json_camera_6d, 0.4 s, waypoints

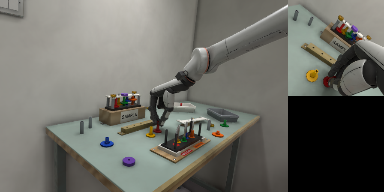R 62 101 715, -12 97 21, -72 -23 65, 1, tips 22 54 176, 33 76 178, 9 78 178, -14 57 92, -30 56 83. Base. Camera 1065, 7 -98 -17
{"arm": {"position": [0.062, 0.101, 0.715], "rotation": [-0.682, 0.070, -0.728, -0.721, -0.230, 0.654], "gripper": 0.001, "thumb": [0.022, 0.054, 0.176], "index": [0.033, 0.076, 0.178], "middle": [0.009, 0.078, 0.178], "ring": [-0.014, 0.057, 0.092], "little": [-0.030, 0.056, 0.083]}, "base": [0.000, 0.000, 0.000]}

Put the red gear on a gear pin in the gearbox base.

{"arm": {"position": [0.074, 0.059, 0.680], "rotation": [-0.682, 0.071, -0.728, -0.721, -0.231, 0.653], "gripper": 0.000, "thumb": [0.021, 0.059, 0.176], "index": [0.033, 0.073, 0.178], "middle": [0.009, 0.074, 0.177], "ring": [-0.014, 0.057, 0.088], "little": [-0.029, 0.057, 0.079]}, "base": [0.000, 0.000, 0.000]}
